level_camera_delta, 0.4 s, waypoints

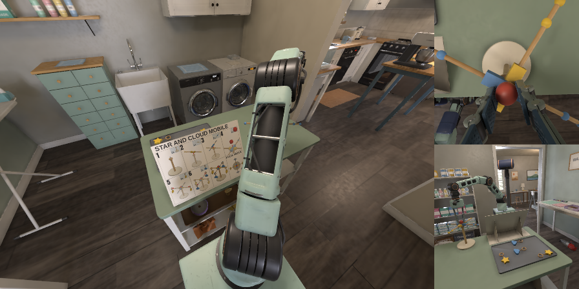R 305 438 653, 0 100 1, 75 0 66, 31. Base. Head -27 44. Camera 1500, 0 70 72, 100 0 0

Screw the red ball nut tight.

R500501500500581500484 B500500500
